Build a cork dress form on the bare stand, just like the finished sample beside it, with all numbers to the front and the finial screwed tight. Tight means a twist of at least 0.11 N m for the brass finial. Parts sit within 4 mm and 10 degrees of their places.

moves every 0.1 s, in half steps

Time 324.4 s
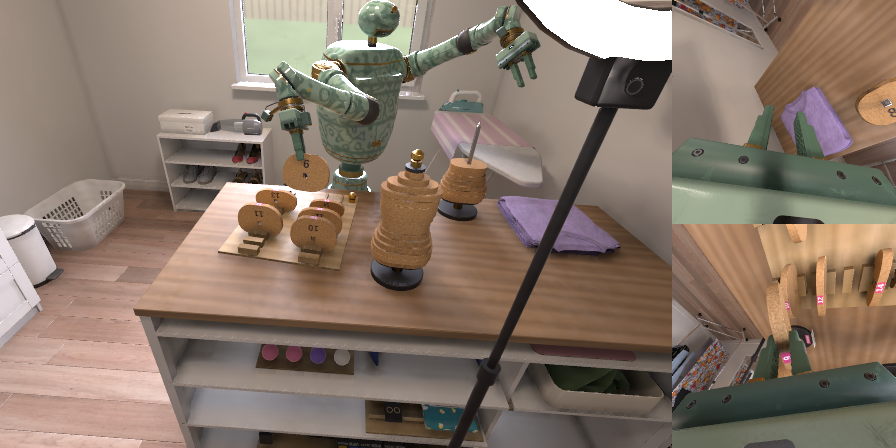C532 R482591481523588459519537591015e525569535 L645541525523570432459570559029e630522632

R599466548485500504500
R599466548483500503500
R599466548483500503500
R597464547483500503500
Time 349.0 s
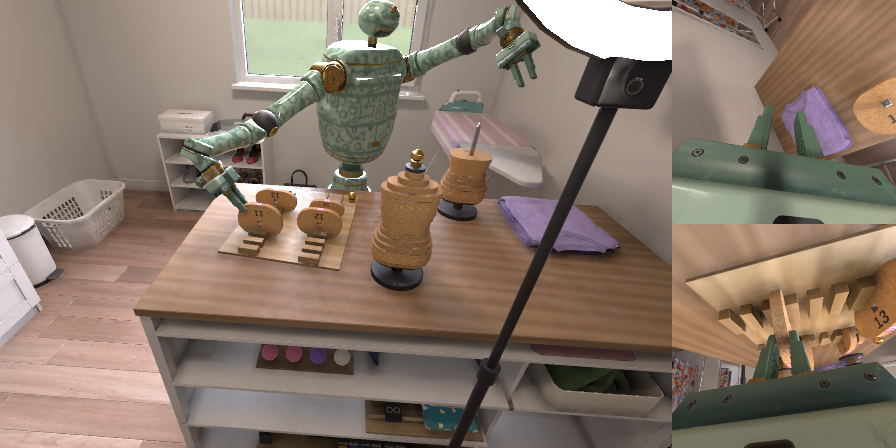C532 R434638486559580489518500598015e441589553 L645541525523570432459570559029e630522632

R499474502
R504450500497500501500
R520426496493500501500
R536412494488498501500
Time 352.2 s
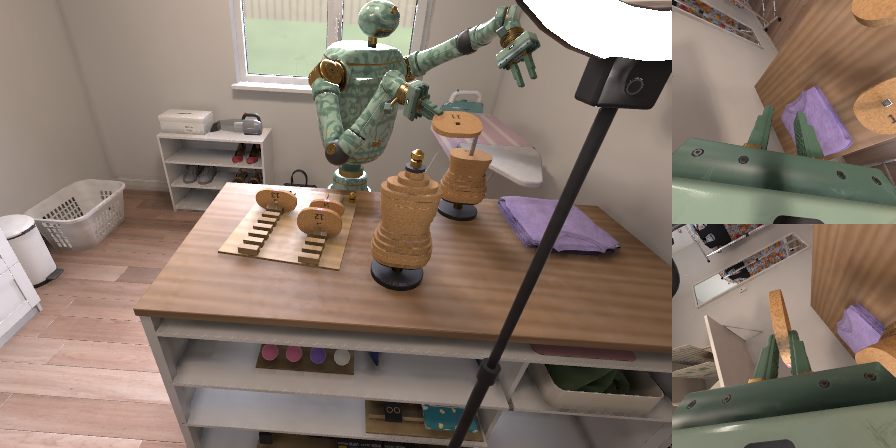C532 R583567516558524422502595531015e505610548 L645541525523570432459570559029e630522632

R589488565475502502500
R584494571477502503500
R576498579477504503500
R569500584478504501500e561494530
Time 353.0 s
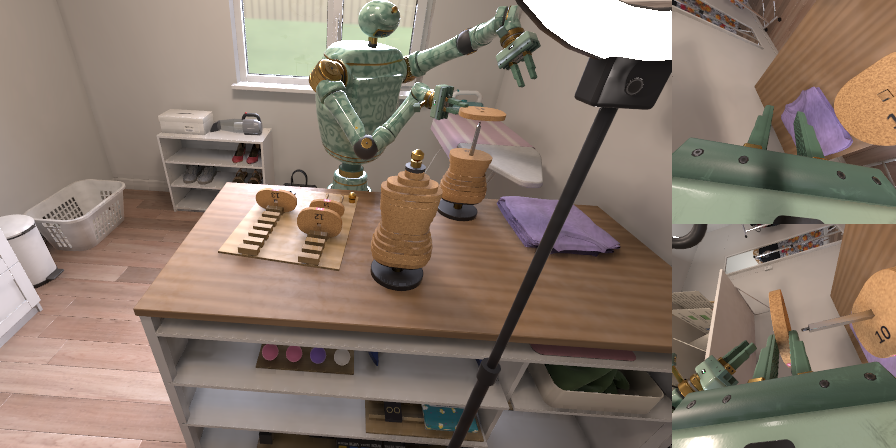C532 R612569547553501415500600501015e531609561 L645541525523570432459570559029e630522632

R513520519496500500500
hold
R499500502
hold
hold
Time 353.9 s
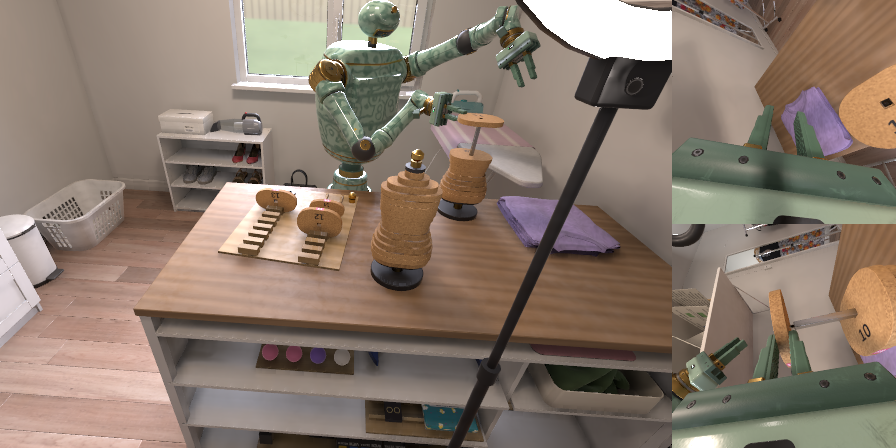C532 R612575548553500415500600500015e530611562 L645541525523570432459570559029e630522632

R497518501
R499516502
R499510502
hold
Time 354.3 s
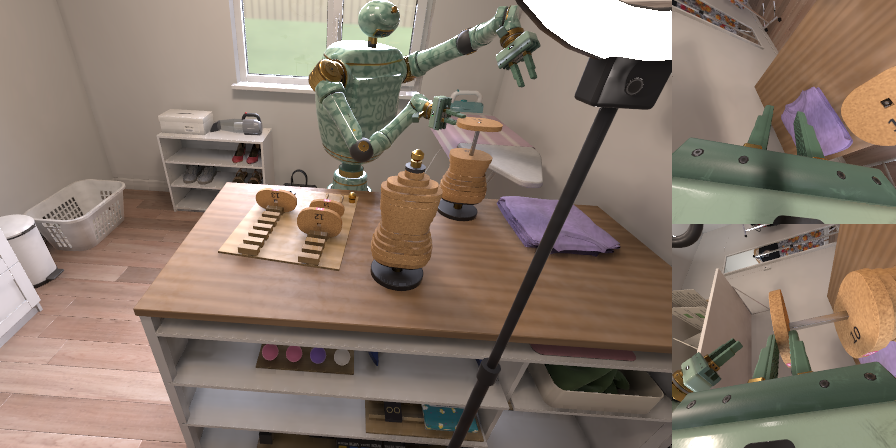C532 R612578548553500415500600500015e528612563 L645541525523570432459570559029e630522632

hold
hold
R499522502
R500550500
R500570500e472516498
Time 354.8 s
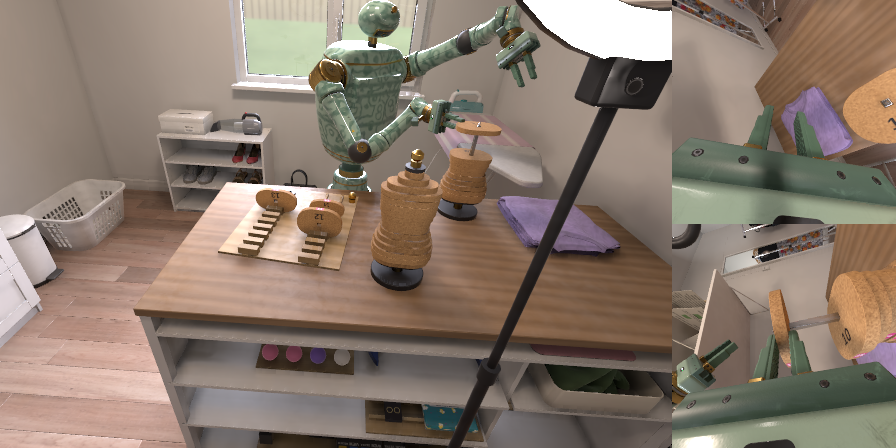C532 R612583548553500415500600500015e526614563 L645541525523570432459570559029e630522632

R500576500e472516498
R499566502e478514501
R499550502500500500510e485510504
R500526500500500500506
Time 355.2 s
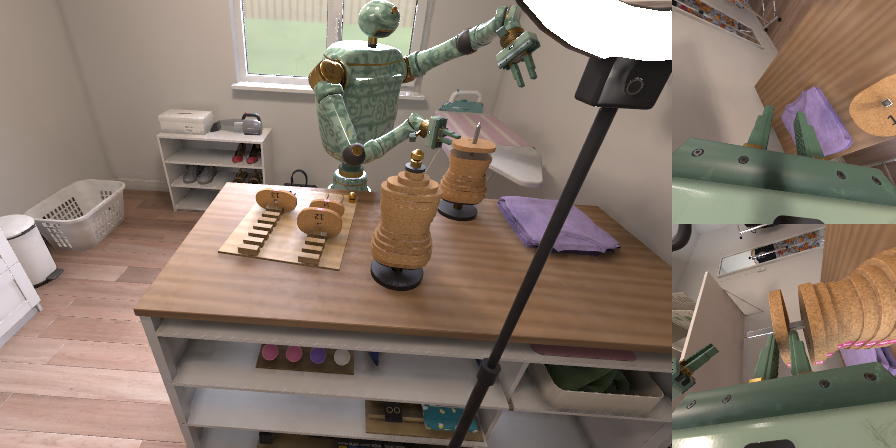C532 R612597548553500415500600500020e521617563 L645541525523570432459570559029e630522632

hold
hold
hold
hold
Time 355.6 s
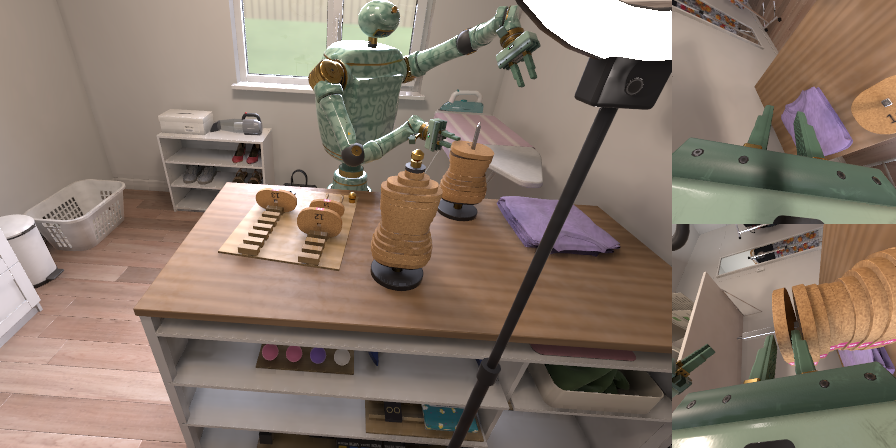C532 R612598548553500415500600500021e521617563 L645541525523570432459570559029e630522632

R493498516
R485496533
R481480542
R478464538503502499500
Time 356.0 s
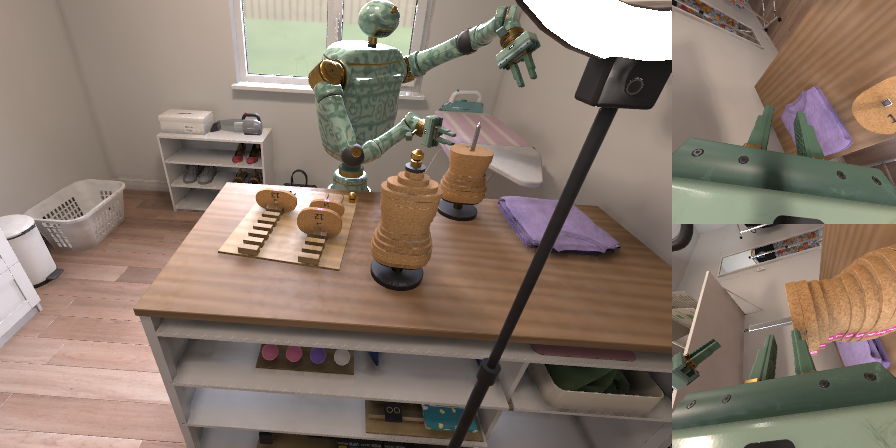C532 R609596555553500415500600500021e520619566 L645541525523570432459570559029e630522632

R463462509514502498500
R446470478527502499503e477512503
R435488455534502498500e462514496
R434504443535502496500
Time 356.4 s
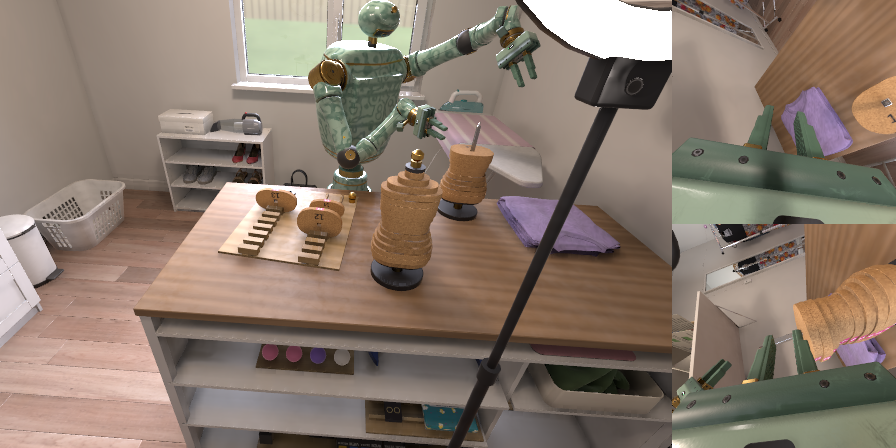C532 R598591549552517416501598520024e517622568 L645541525523570432459570559029e630522632

R434512441535502496500
R433512441537502497500
R430512442537502497500
R428514441537502497503e459512503
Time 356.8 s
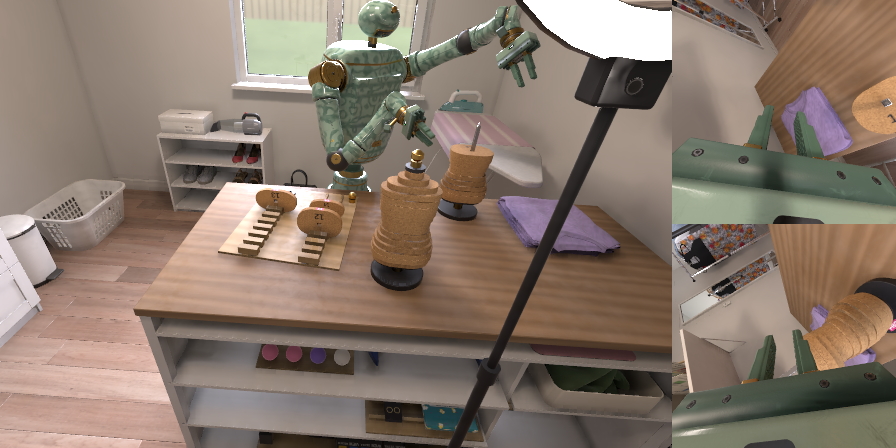C532 R583594536552538423504589546024e506625569 L645541525523570432459570559029e630522632

R426516442537502497500e463508503
R422516445537502497500e471508506
R416518444537504497500
R414518443534504498500
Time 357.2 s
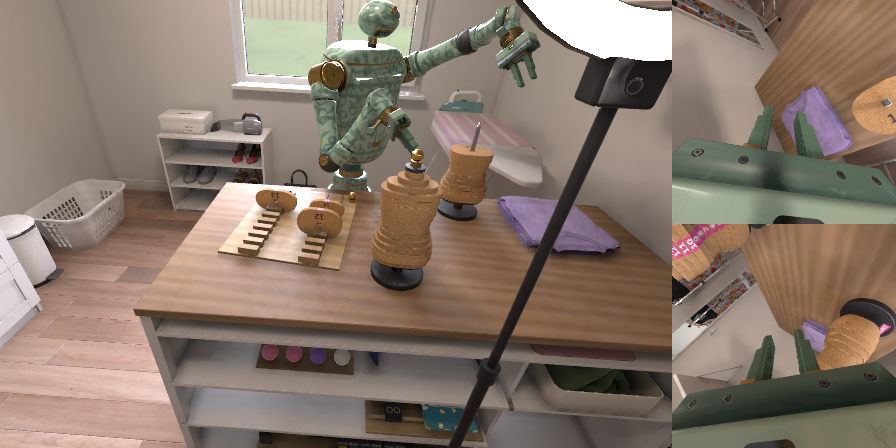C532 R566598523552556436507573568027e499627569 L645541525523570432459570559029e630522632

R413518445534504498500
R411520448536504499503
R408522451533504500500
R407522453531504499500
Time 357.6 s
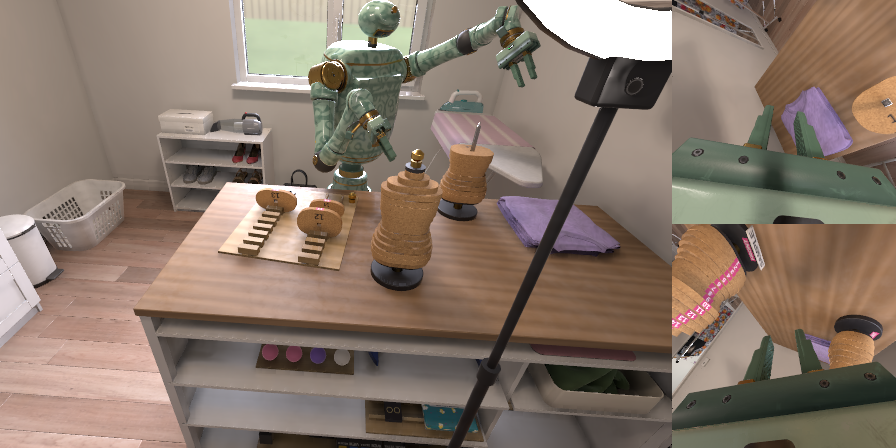C532 R547603512552570450509553584030e494626567 L645541525523570432459570559029e630522632

R405524457531502499500e404474465
R405524459529502498500e395468470
R404524460527504499500e412472482
R404526465527504499500e427476491
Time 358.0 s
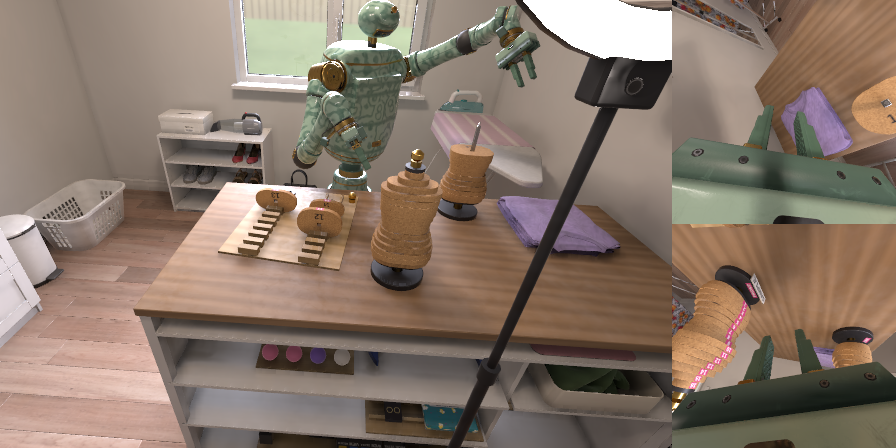C532 R526608503552578465512534593030e475621561 L645541525523570432459570559029e630522632

R403526467524504500500e436476495
R402526468523504502500e444476498
R401528472522504501500e450478499
R400530474520504500500
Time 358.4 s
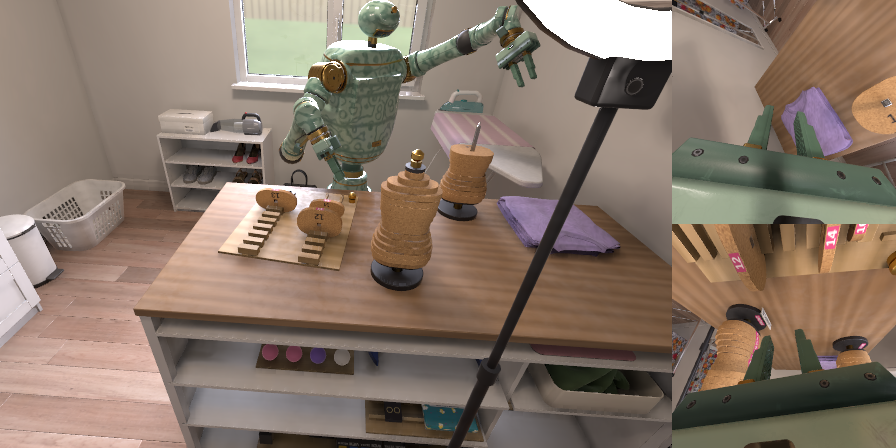C532 R505615496551583478514518597030e462616561 L645541525523570432459570559029e630522632

R400532474519504502500e441468504
R401530477519504502500
R403532477517506501500
R415538479514506502500
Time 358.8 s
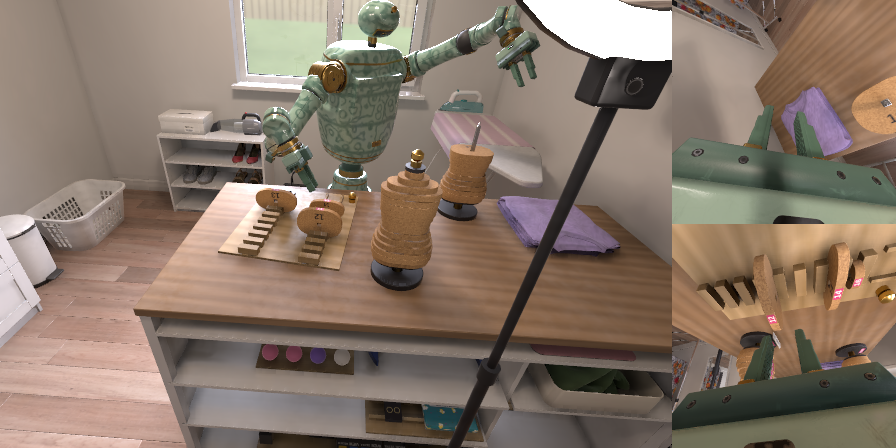C532 R484622491550585487517504598030e452610561 L645541525523570432459570559029e630522632

R445544481510504502500
R471544487507502503500e519510493
R490530493
hold
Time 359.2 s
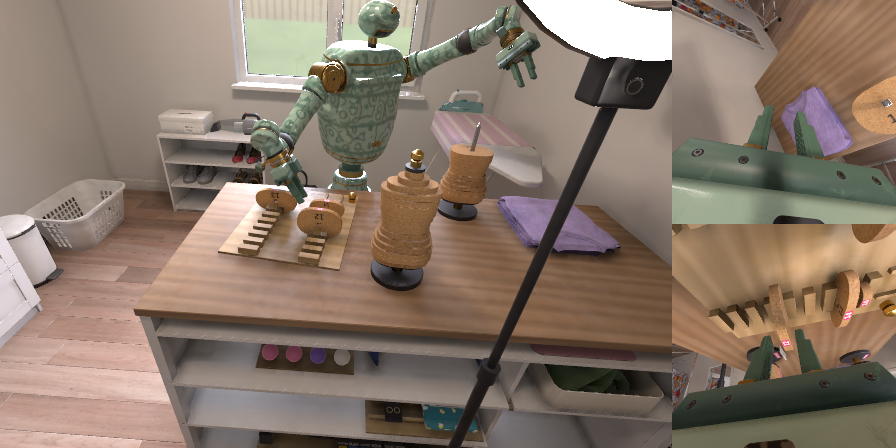C532 R479629488549587491518500598030e453610559 L645541525523570432459570559029e630522632

hold
R501498503500500500500
hold
hold
R500504500499500493500
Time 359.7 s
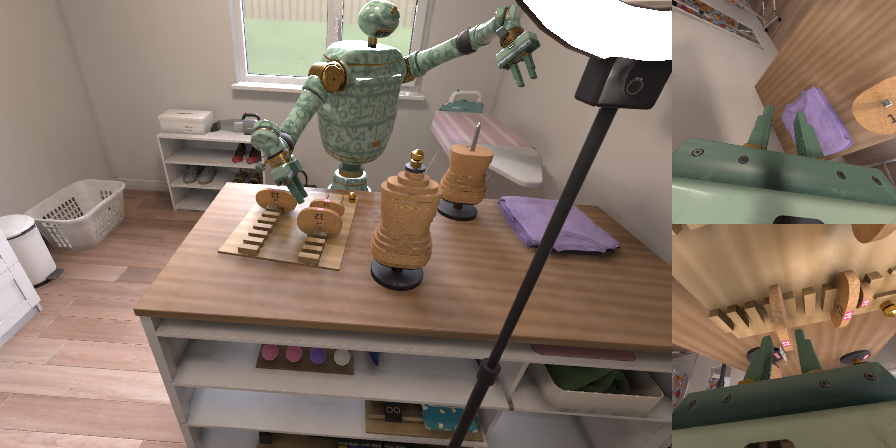C532 R479629488549587491518500598030e453610559 L645541525523570432459570559029e630522632

R501508498498500486500
R501512498496500480500
R503516497495500478500
R508522497495500478500
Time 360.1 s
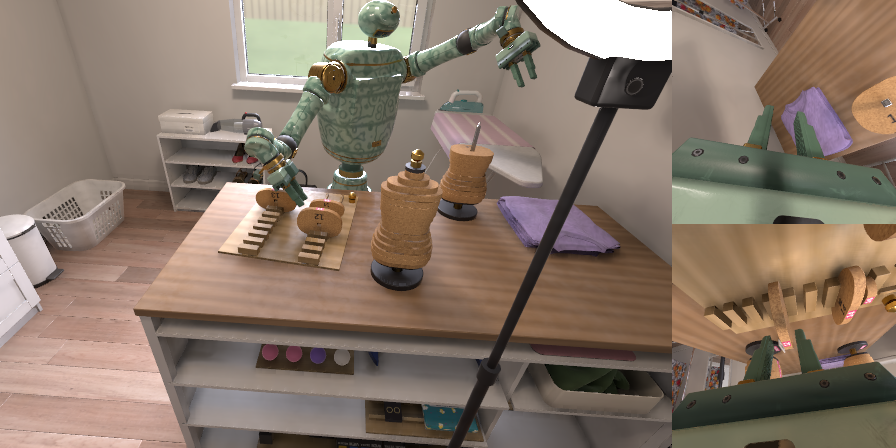C532 R479632488560579489518500598030e457613561 L645541525523570432459570559029e630522632

R513524495496500480496
R520528496497500488500
R524528496
R517516497
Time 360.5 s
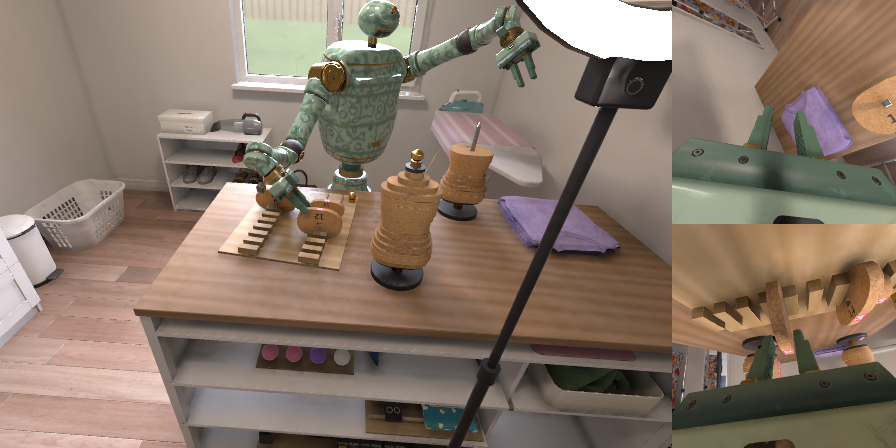C532 R483638487568572488518500598026e463617561 L645541525523570432459570559029e630522632

hold
hold
R499500502500502500481
hold
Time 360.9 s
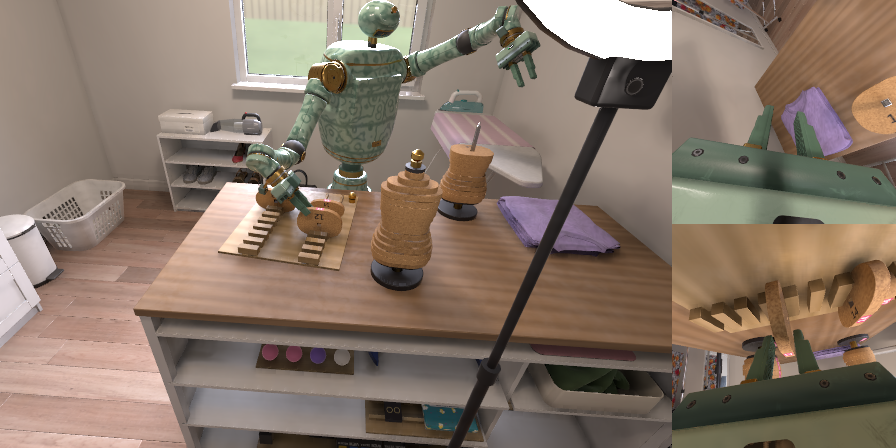C532 R484639487567573487519500598024e464617561 L645541525523570432459570559029e630522632

R502498501500500500500
hold
R500494500
R499474502
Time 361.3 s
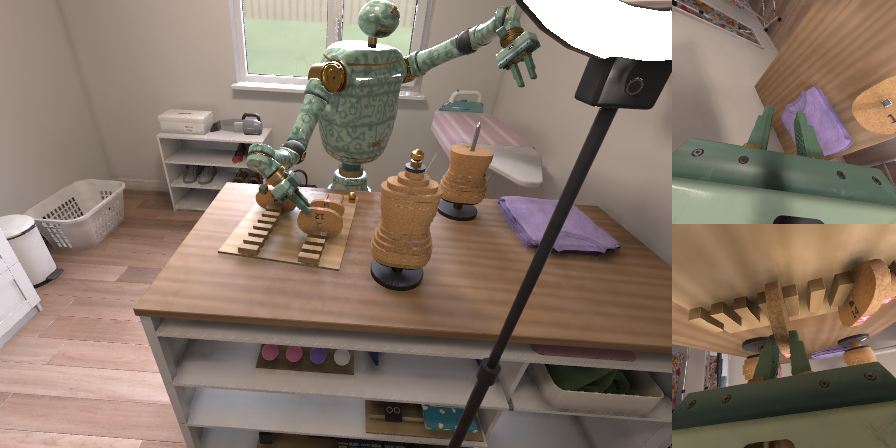C532 R484638487567573487519500598015e464617561 L645541525523570432459570559029e630522632

R503450503497500501500e484488497
R516428507488498501500e487494500
R533412511479498502500e491500505
R551410514474498504500e503508508
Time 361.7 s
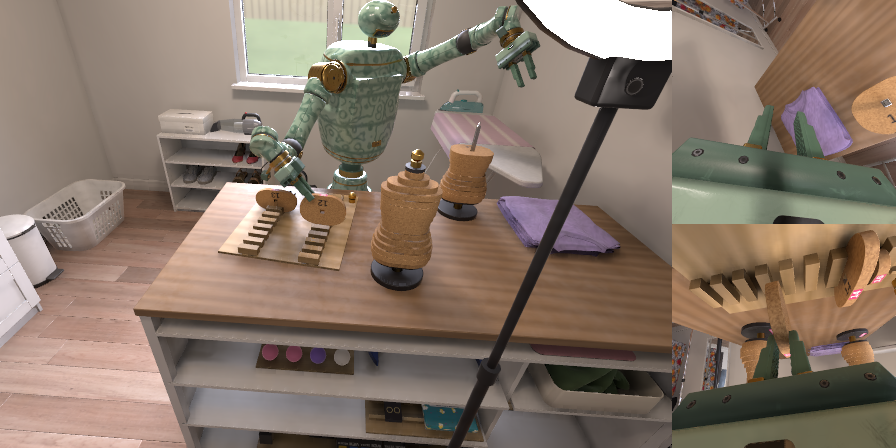C532 R487624488566573482518508598015e461616562 L645542525523570432459570559029e630523632

R564414518471498502500
R578422522469496501500
R586430524468496503500e543518502
R592440525468496503500e557522500
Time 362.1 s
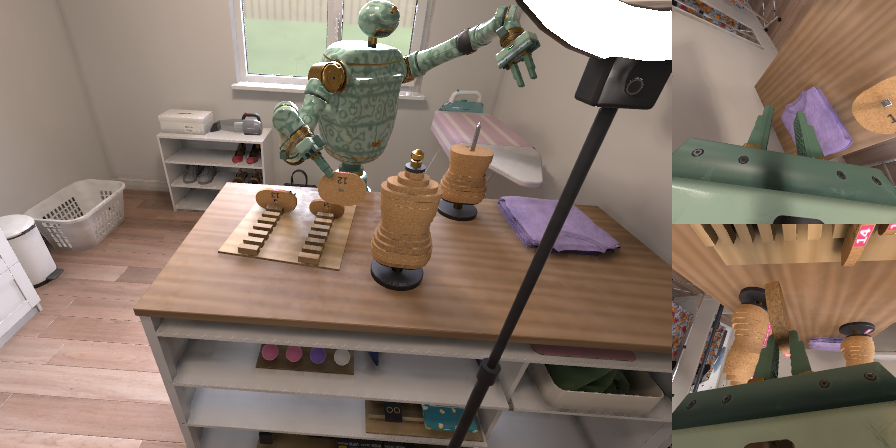C532 R503608492564569467516530594015e466619563 L645541525523570432459570559029e630522632

R596444526466496502500e566522500
R598450527469496501500e570520501
R598452527469496501500e576516502
R597452529468496503500e582514503
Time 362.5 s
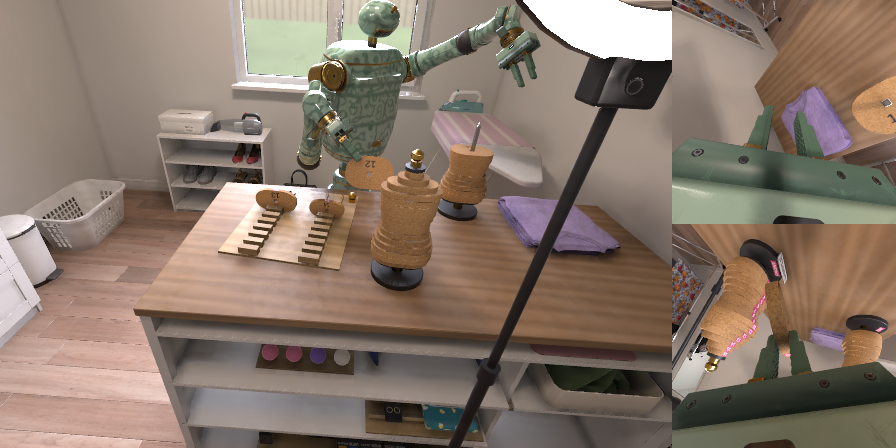C532 R523597497564561453513552585015e481623563 L645541525523570432459570559029e630522632

R597452529468496503500e585510506
R597452529468498503500e584506508
R597450529468498503500e583502511
R597450529469496501500e576500513
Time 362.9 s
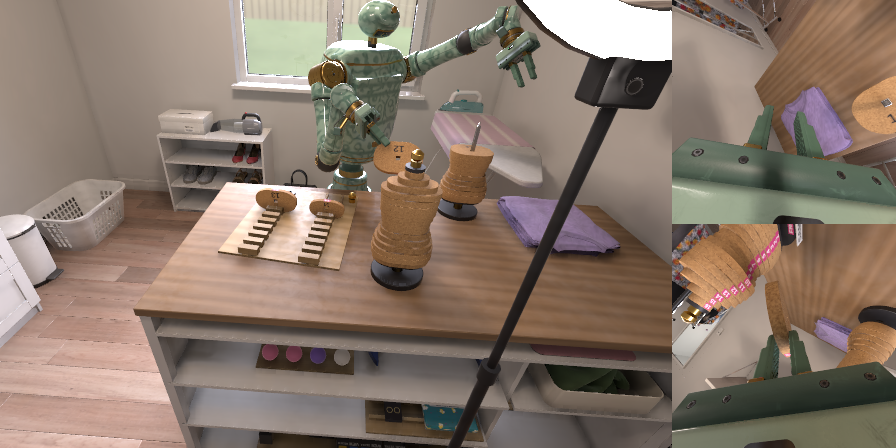C532 R544587503563550441509571570015e498625564 L645541525523570432459570559029e630522632

R599450530469496501500e565496512
R596452531468496503500e553494509
R595452533468496503500
R594456534469496501500
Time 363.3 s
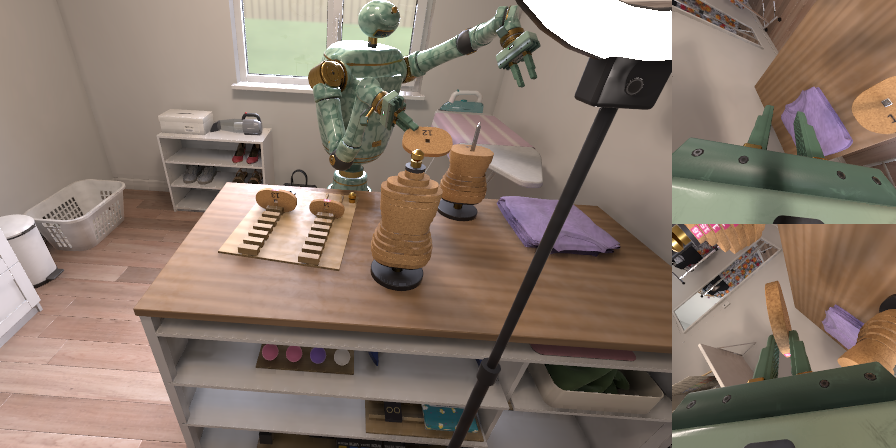C532 R566577510564537433506585552015e511623566 L645541525523570432459570559029e630522632

R594458539471498502500
R596464546470498504500
R592470553470498504500
R588476558471500502500
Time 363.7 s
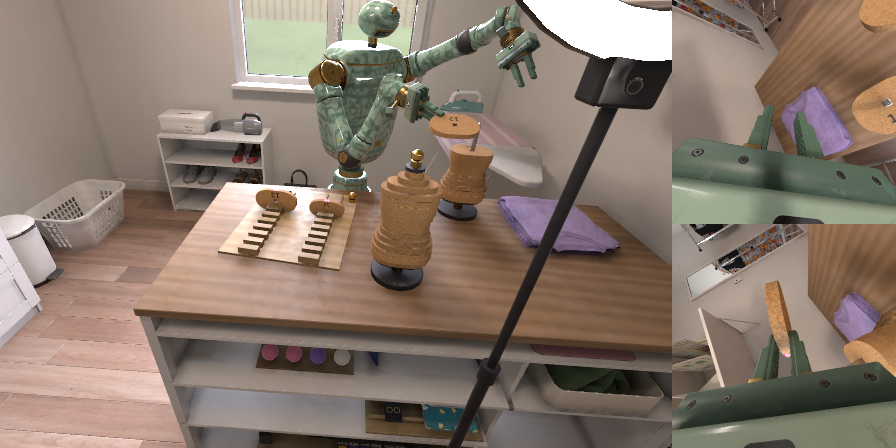C532 R586569519564523427503595532015e518620566 L645541525523570432459570559029e630522632

R586482566472500503500
R584488571475500502500
R578496575477502503500
R571502576477502503500
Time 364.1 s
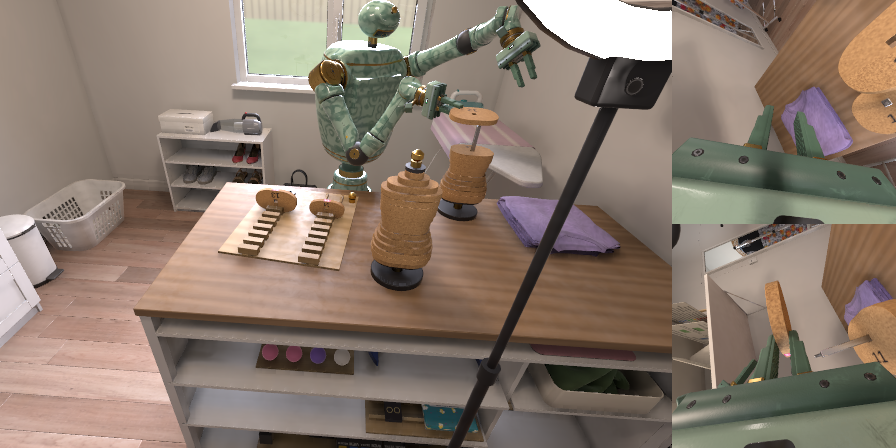C532 R604566534563509423501599513015e526619570 L645541525523570432459570559029e630522632

R563508575479502502500
R548520559484502501500
R532528541490502502500
R515522520496500500500
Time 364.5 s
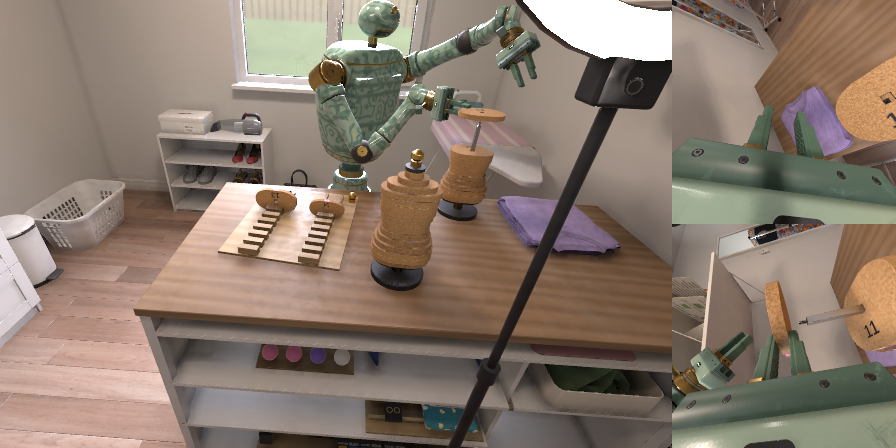C532 R614570547561501421500600501015e530619574 L645541525523570432459570559029e630522632

hold
hold
hold
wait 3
R498498499
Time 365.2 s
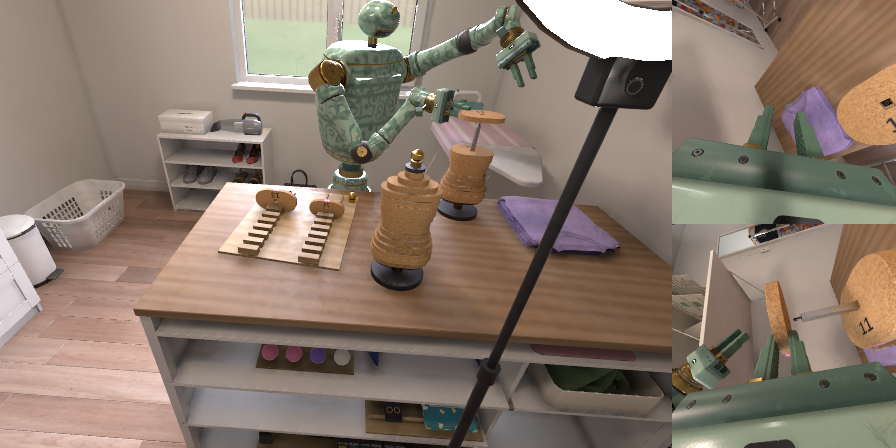C532 R615571548562500421500600500015e529619575 L645541525523570432459570559029e630522632

hold
hold
hold
R497510501
R497522501e484504493
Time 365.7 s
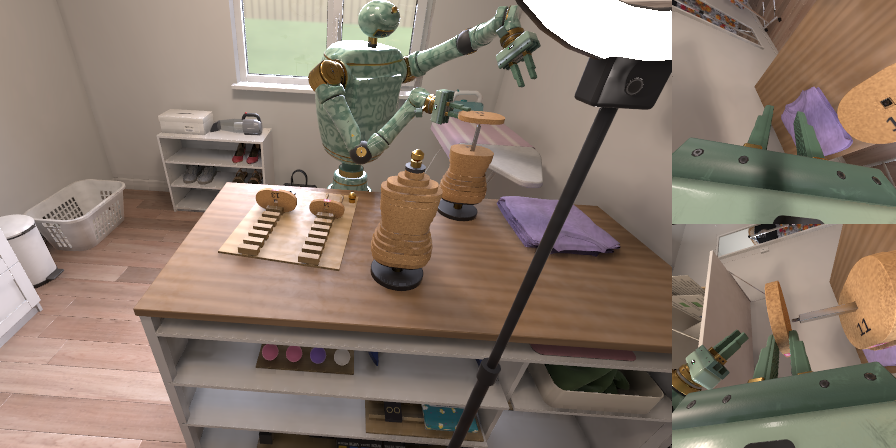C532 R615573548562500421500600500015e529619574 L645541525523570432459570559029e630522632

R498522499
R500518500
R502518501
R499516502
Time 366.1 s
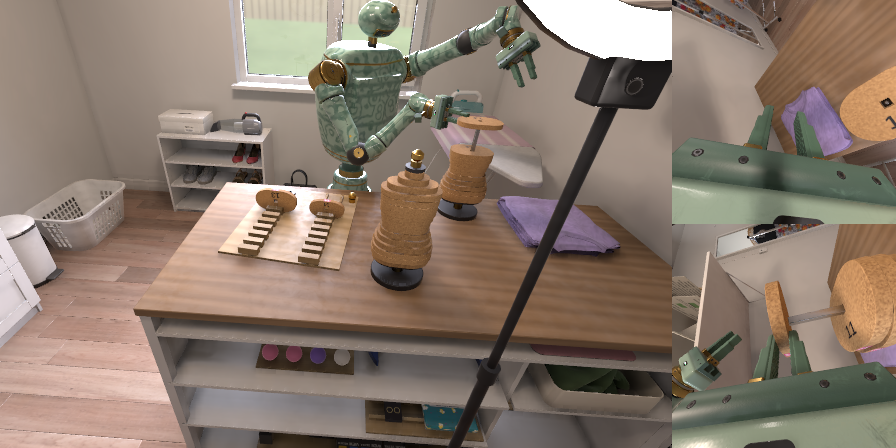C532 R615577547562500421500600500015e526620573 L645541525523570432459570559029e630522632

R497508501
hold
hold
R500520500
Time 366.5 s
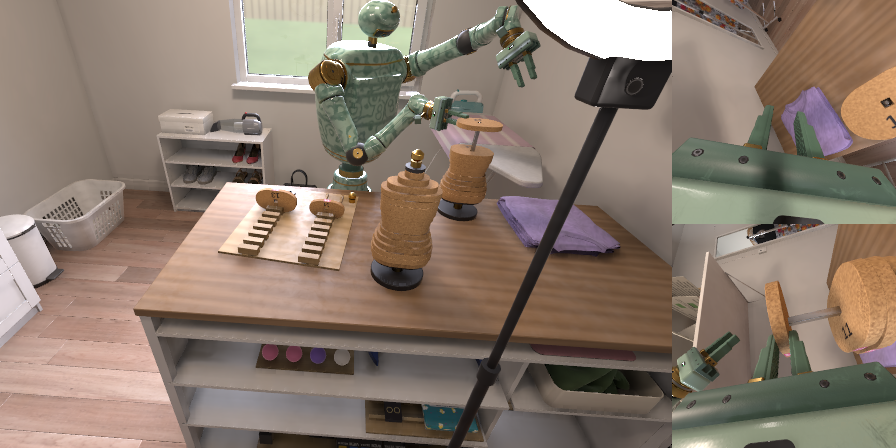C532 R615578548562500421500600500015e525621573 L645541525523570432459570559029e630522632

R500542500
R500558500
R499562502
R499552502
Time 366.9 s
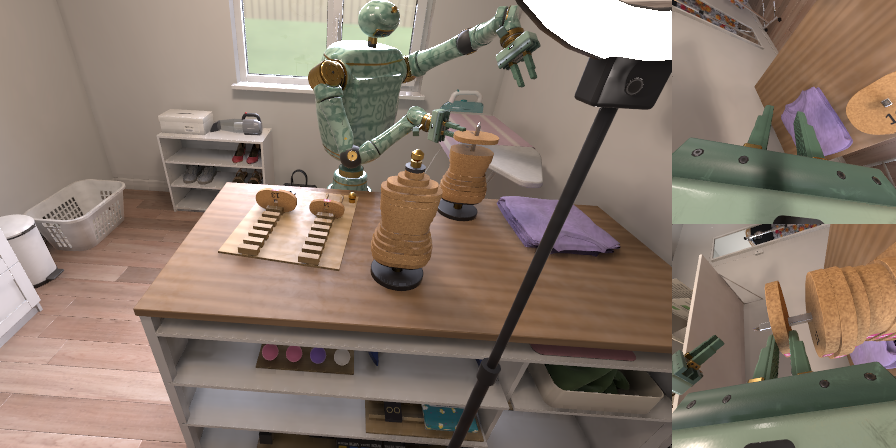C532 R615591548562500421500600500015e520624574 L645541525523570432459570559029e630522632

R500540500500500500510
R500520500500500500507
R499508502
hold
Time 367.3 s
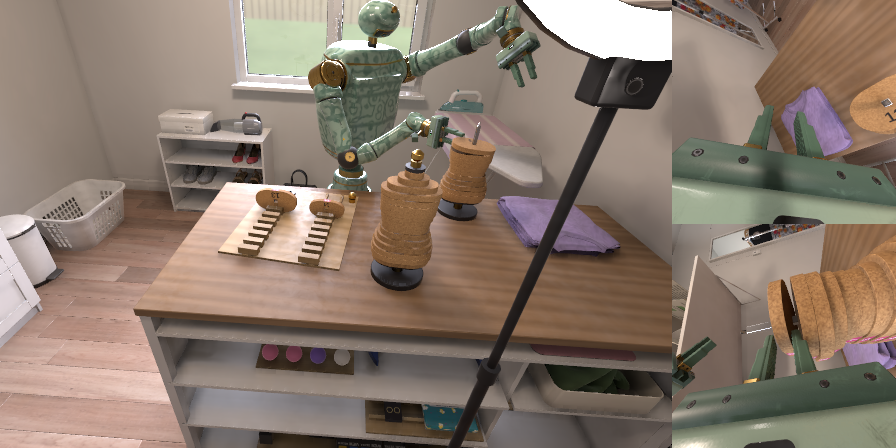C532 R615595548562500421500600500022e517625574 L645541525523570432459570559029e630522632

hold
hold
R489498515500498500500
R480496530e489508506
R471482535504498502500
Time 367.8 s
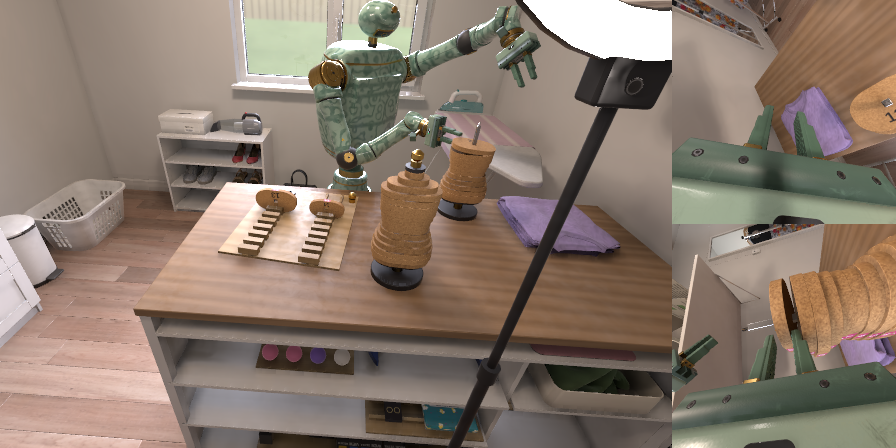C532 R613594551562500422500600500022e516626575 L645541525523570432459570559029e630522632

R464470525508500502500
R451490502518502504500
R441522475530502507500
R436542462536502508500
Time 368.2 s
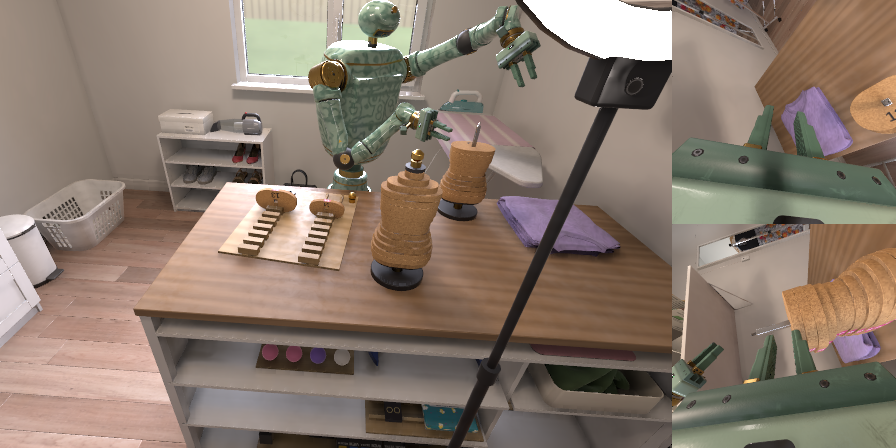C532 R603593551562513423497599514022e512629580 L645541525523570432459570559029e630522632

R435546459536504508503
R435548459536504508500e459514517
R434548461536504508500e463510514
R430548461536504508500
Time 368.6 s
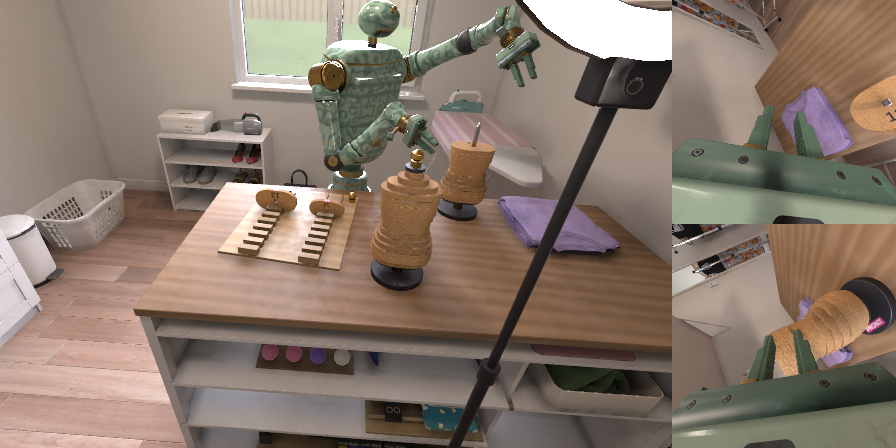C532 R589604542559537428492591540025e503632583 L645541525523570432459570559029e630522632

R427548462538504509500
R424546463538504509500
R421544466536504508503
R414544467537506506500
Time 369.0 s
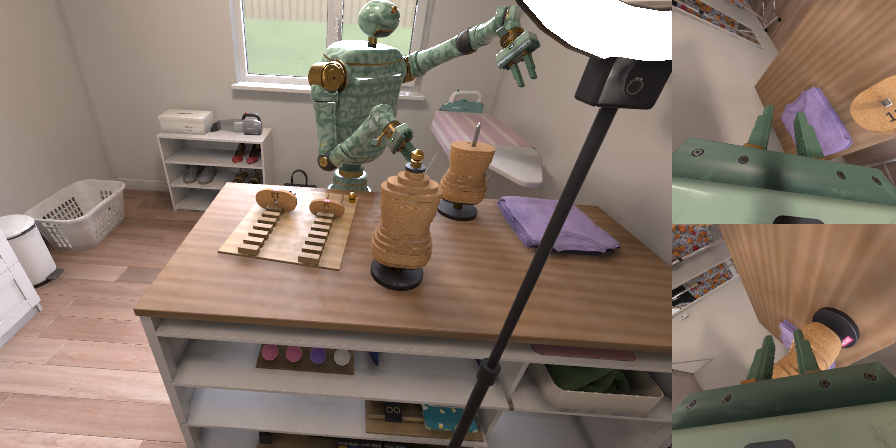C532 R573614534555558440488576564028e497634587 L645541525523570432459570559029e630522632

R409544467537506506500
R404542469537506506500
R399538471536506508500
R396534477534506507500
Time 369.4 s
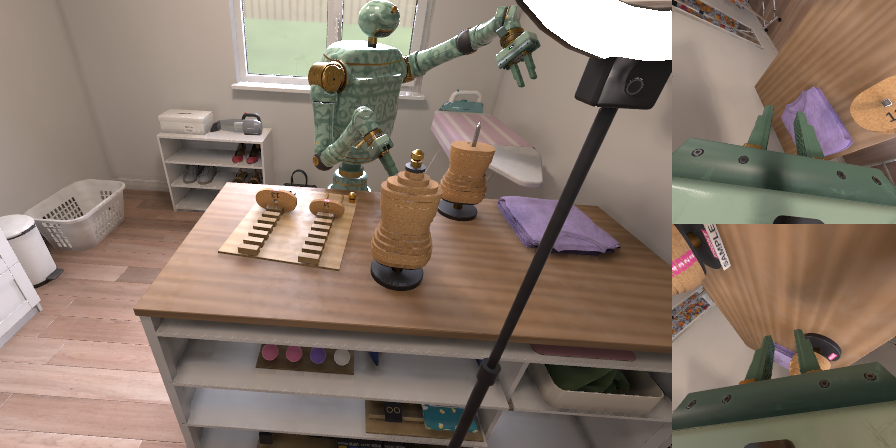C532 R552623527550575456489556582028e492634589 L645541525523570432459570559029e630522632

R394530478533506504500
R392526481530506503500
R392522486528508502500
R390518489525508503500e380470478
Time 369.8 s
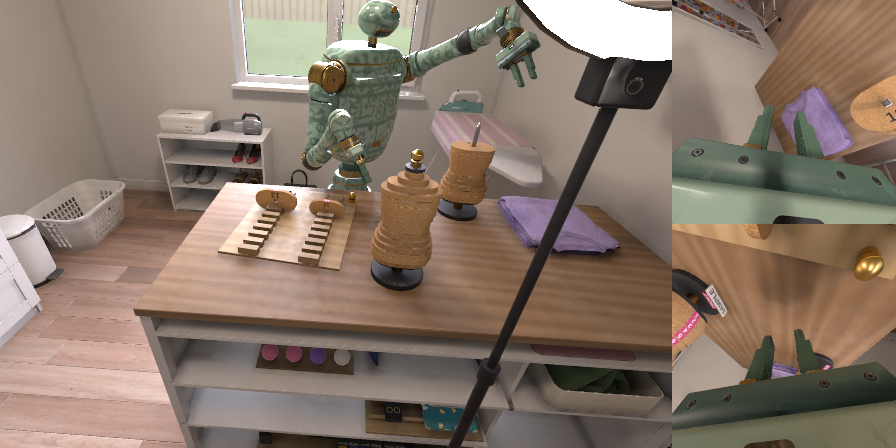C532 R529629523547584471492536593028e479632585 L645541525523570432459570559029e630522632

R389514493523508502503e379464486
R390510496522508499500e403466502
R391506498519508498500e421468514
R389500502516508499500e431468521
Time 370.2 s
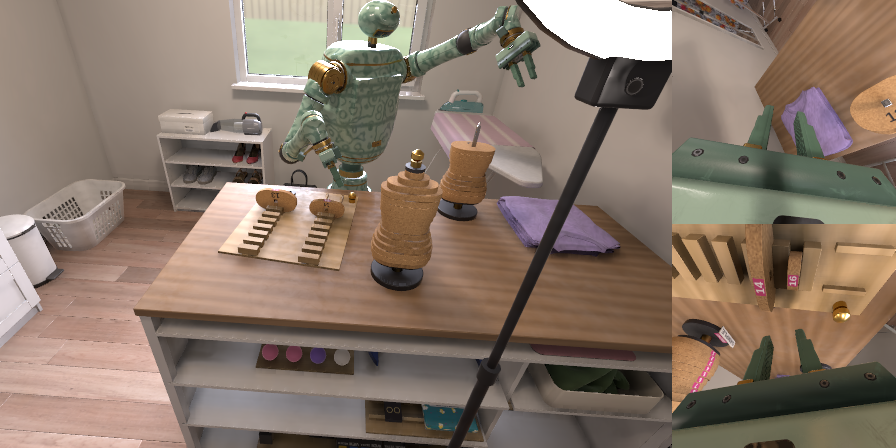C532 R505631521546587482498521598031e457625585 L645541525523570432459570559029e630522632

R389498506513508500500e438470524
R389496506512508499500e443470529
R388496508510510498500e447470529
R390494509510510498500e452470529
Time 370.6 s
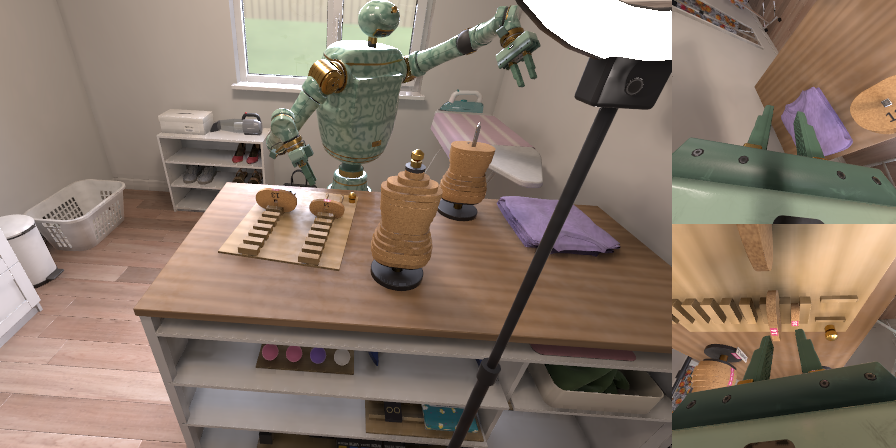C532 R482630523546588487505512599031e444619591 L645541525523570432459570559029e630522632

R389492511510510498500e455468526
R389492511509510495500e451458526
R389494511509510495500e449454525
R392496510510510498500
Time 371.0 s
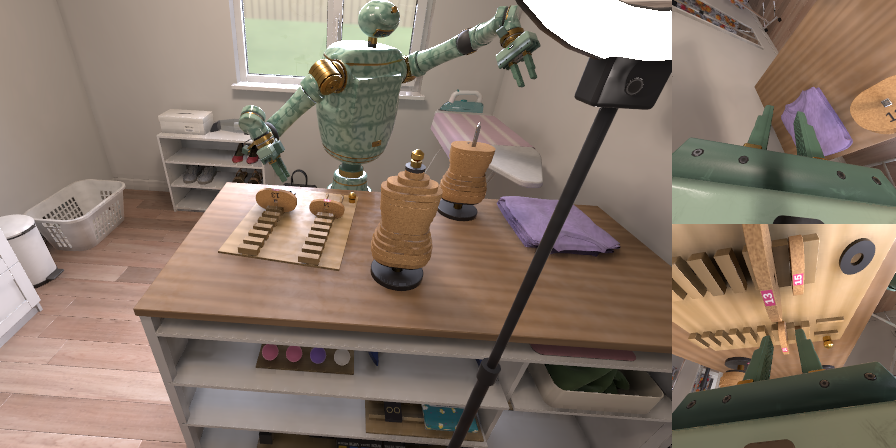C532 R458628525549587489513506599031e434611596 L645541525523570432459570559029e630522632

R402500508510508498500
R429516505507506499500e478474510
R457530502504506500500e494494508
R482524501
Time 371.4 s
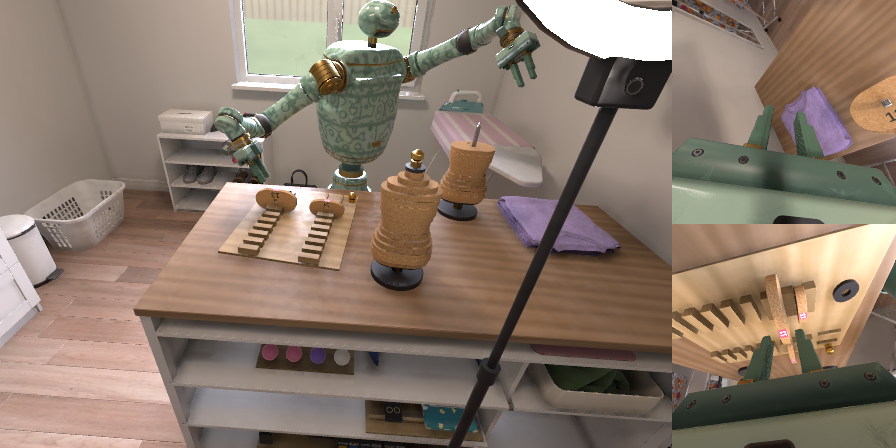C532 R442631526550586491518500598031e429605598 L645541525523570432459570559029e630522632

hold
hold
hold
R500506500497500492500
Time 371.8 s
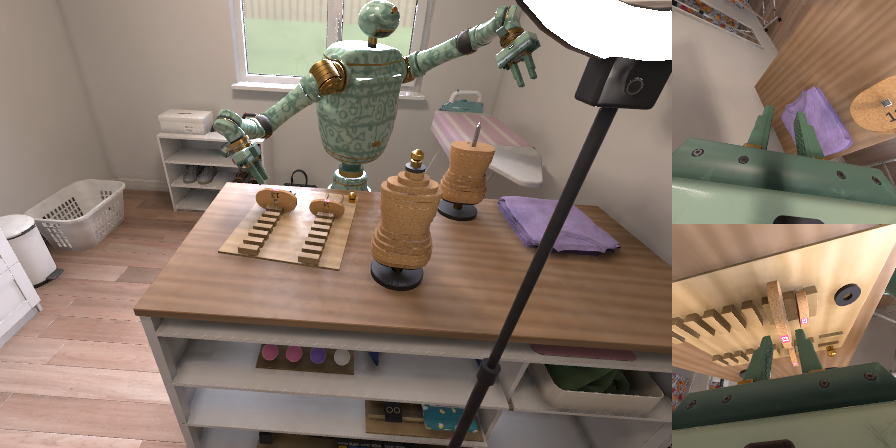C532 R441632526549587491518500598031e429606598 L645541525523570432459570559029e630522632

R502514496497500483500
R504522495496500476500
R510528493496500476495
R520534494496500485500
